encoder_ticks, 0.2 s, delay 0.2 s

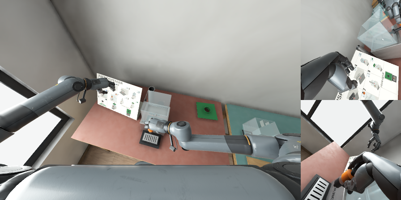R joints 25 60 -85 121 -24 -18 54, 348 -5 214, 25 23 -94, 31 90 30, 33, tips 16 22 123, 26 70 125, 6 71 124, -14 43 56. L joints 13 74 -27 113 89 -34 -43, 561 268 323, 33 -6 -94, -45 87 -22, 30, tips 16 -23 123, 26 -70 125, 6 -70 125, -13 -40 66. Torso joints 837. Base. Head 0 55. Camera 122 0 841, 57 0 -82, 0 -100 0
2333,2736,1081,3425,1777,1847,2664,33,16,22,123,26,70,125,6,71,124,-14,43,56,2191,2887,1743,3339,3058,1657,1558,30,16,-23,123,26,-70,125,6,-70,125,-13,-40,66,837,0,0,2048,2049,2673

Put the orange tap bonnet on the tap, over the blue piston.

2330,2733,1083,3420,1776,1849,2663,18,18,37,120,26,64,123,6,64,122,-13,43,56,2192,2886,1743,3337,3059,1657,1557,31,16,-23,123,26,-70,125,6,-70,125,-13,-41,66,837,0,0,2048,2050,2673
